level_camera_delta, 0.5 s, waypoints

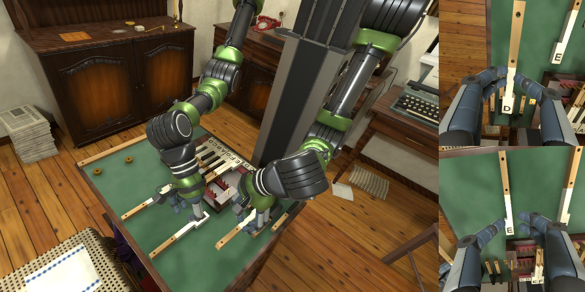R -29 530 330, -4 100 -2, -70 -1 71, 21, tips 0 -19 145, 12 18 146, -12 19 146. L 122 520 307, -6 99 -9, -71 2 70, 6, tips 0 10 144, 12 -13 146, -12 -13 146. Base. Camera 1397, 7 66 75, 99 -11 0

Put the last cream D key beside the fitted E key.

R490536482499500500500t500500500i500500500m500499500 L489500616500500499494t500472483i500524488m500524488 B500500500
